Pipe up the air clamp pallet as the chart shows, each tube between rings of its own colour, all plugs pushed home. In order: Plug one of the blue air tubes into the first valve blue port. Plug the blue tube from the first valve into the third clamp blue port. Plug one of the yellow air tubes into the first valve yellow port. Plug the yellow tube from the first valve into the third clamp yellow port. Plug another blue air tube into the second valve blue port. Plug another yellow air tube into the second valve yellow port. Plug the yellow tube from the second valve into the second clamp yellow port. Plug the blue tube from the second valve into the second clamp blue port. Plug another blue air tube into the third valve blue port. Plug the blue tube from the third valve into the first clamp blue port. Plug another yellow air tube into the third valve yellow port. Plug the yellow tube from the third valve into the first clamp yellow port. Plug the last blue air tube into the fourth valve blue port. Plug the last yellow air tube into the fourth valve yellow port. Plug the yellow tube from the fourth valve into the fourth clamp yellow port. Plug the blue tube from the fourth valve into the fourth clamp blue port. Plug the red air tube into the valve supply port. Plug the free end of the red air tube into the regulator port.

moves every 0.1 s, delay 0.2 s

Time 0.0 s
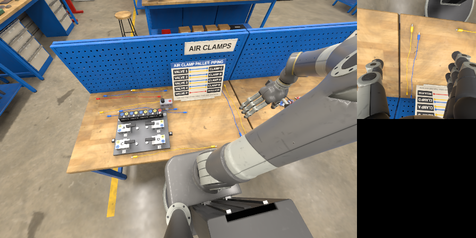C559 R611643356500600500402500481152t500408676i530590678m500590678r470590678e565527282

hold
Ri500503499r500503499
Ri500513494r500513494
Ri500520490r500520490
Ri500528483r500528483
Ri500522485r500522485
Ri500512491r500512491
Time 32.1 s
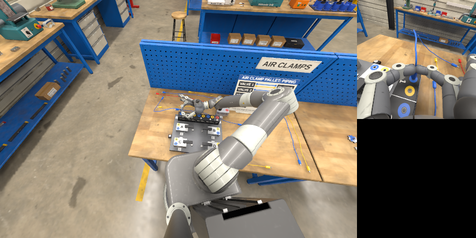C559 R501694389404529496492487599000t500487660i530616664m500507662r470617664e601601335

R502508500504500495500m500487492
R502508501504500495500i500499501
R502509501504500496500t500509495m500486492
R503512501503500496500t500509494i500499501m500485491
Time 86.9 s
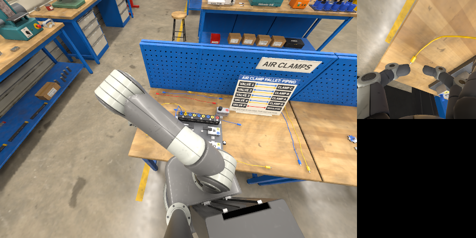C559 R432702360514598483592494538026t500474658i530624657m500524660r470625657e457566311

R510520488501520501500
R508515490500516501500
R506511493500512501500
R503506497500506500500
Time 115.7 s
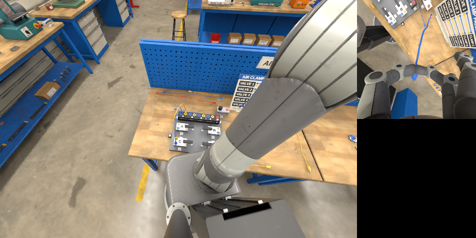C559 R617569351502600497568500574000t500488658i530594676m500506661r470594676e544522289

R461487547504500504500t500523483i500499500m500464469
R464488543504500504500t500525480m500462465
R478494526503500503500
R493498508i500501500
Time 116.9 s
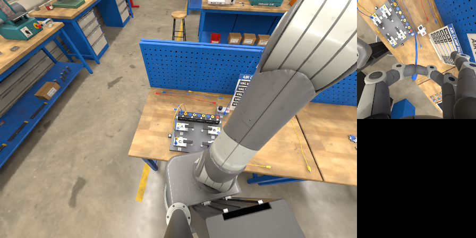C559 R598563374496600504567500574000t500487659i530588679m500506661r470587679e543524296

Ri500504498r500504498
hold
R493498507501500500500i500502499
R477494526502500502500
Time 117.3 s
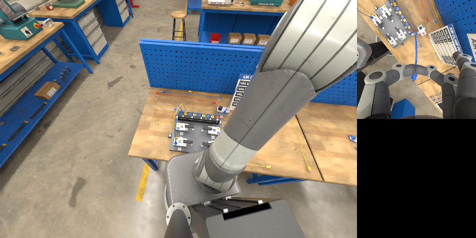C559 R598563374496600504567500574000t500487659i530593677m500506661r470593677e543524296

R462491540504500503500r500501500
R454492545504500504500m500478484
R452494540504500504500t500516489i500501500m500475482
R450496535505500504500t500518487m500472478
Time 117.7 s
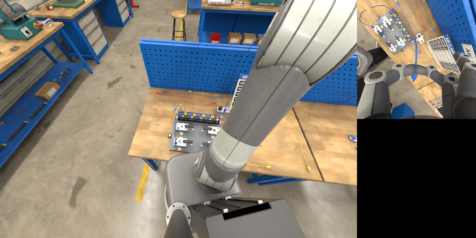C559 R583560389492599508568499574000t500487659i530593677m500506661r470594676e543526302

R447500532505500504500t500521485m500468474
R444503528505500504500t500523483m500466470
R443505525505500504500t500525481m500463466
R442507521505500505500t500526480m500462464
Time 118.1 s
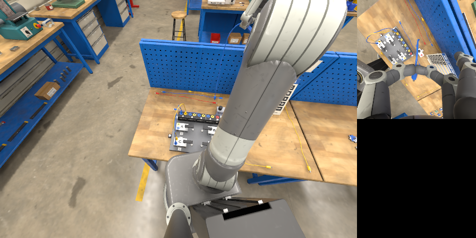C559 R560560403486598514568499574000t500488659i530595676m500506661r470594676e538527306

R441509518505500505500
R441510517505500504500
R441511517505500504500
R441511517505500504500
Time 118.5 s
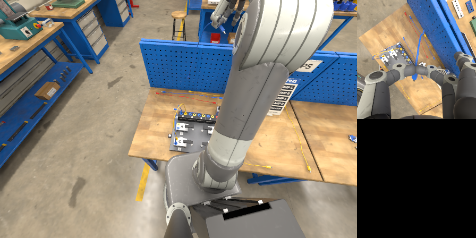C559 R533564412480596520568498574000t500488659i530595676m500506661r470594677e533526305

R441511516505500504500
R441513514505500504500
R441514511505500504500
R441516507505500504500
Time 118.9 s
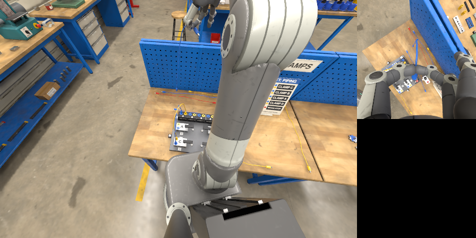C559 R507570419475593526568497574000t500488659i530595676m500506661r470594677e527526305

R440518504505500504500
R440520500504500504500
R442522497504500504500
R443524494504500503500
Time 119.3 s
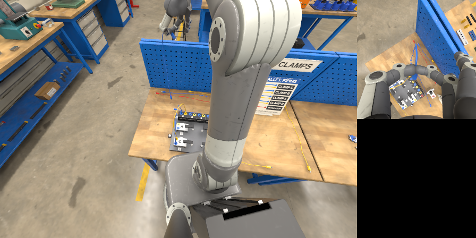C559 R480577421470590531568497573000t500488659i530595676m500506661r470594677e522526304

R444524492504500503500
R444525490504500503500
R444526490504500503500
R444526490503500503500e489503505
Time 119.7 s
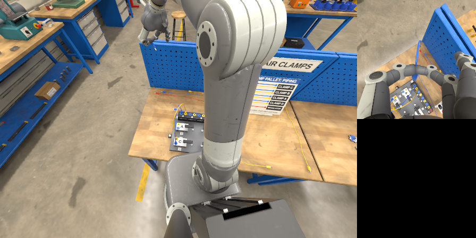C559 R454588418466587536568496573000t500488659i530595676m500506661r470594677e517526303

R443527489503500503500
R445526490
R443526489502500501500
R443526490
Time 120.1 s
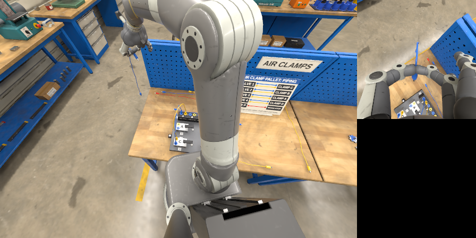C559 R429600414463585538568496573000t500488659i530595676m500506661r470594677e510529306

R444525491
R445525491
R447524491
R454521491
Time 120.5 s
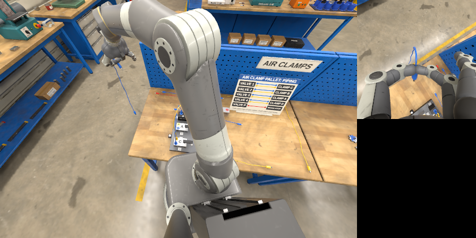C559 R404611409463584539568496573000t500488659i530595676m500506661r470594677e496535312

R463516493
R474511495
R484507497t500524482i500498500m500464468r500499500
R493503499t500521484i500494502m500467473r500494502
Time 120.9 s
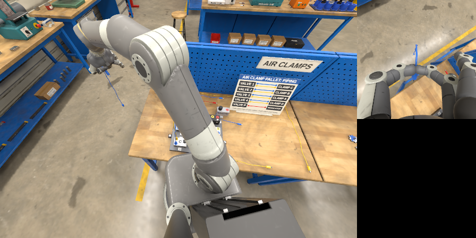C559 R387619406464584539568496573000t500488659i530594677m500506661r470594677e485542314

Rt500518487i500492503m500471478r500492503
Rt500515490m500476483
R501500500t500513491i500499500m500478485r500499500
Ri500504499r500504499
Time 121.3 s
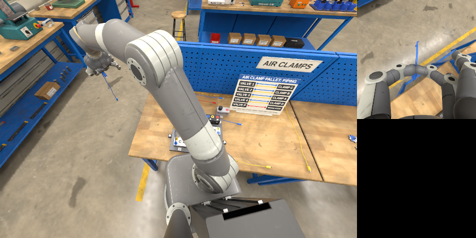C559 R385620406463584540568496573000t500488659i530587679m500506661r470588679e483543315

Ri500506498r500505498
R502499500r500505498
R509497499i500503499
R518495498i500502499r500502499
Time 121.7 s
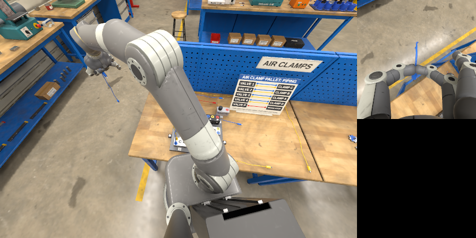C559 R385620406463584540568496573000t500487659i530592678m500506662r470592677e484543315

R529491496
R538489495
R548486494499499500500t500515490m500476483r500501500
R556484493499497500500
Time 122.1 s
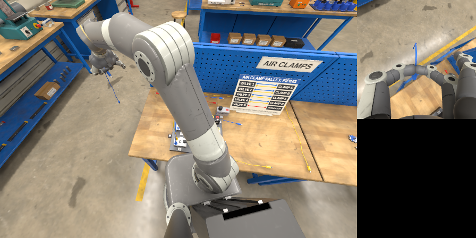C559 R397616404463584540568495573000t500487659i530594677m500506662r470593677e492536311

R560484494500494500500t500517488m500473479
R562486495499492500500t500520485m500470475
R562489497499491499500t500522483i500501500m500467471
R562492500499490499500t500524481m500464467
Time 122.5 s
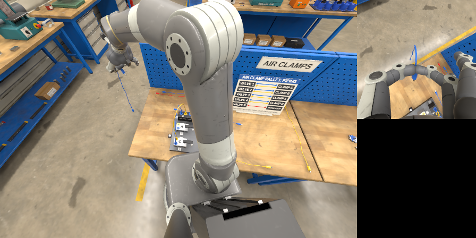C559 R422610402459584537563496578000t500488659i530594677m500506661r470594677e510527302

R562495502499489499500t500526479m500461463
R562498504499488499500
R562501506498487498500
R562505509497487498500
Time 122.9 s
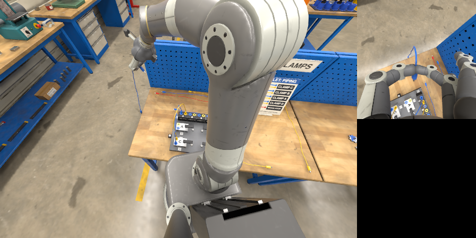C559 R450607402455584530549495587000t500488659i530595677m500506661r470594677e522523295

R561508511497487497500
R561512512498487496500
R560517512498488495500
R558520512498488495500
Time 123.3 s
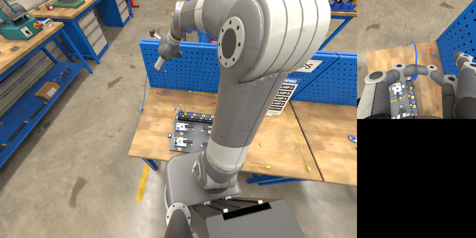C559 R477611406454587519531496595000t500488659i530595677m500506661r470594677e527524300

R556524511498488495500
R555527511498489495500
R553530511499489495500
R550533510499490494500
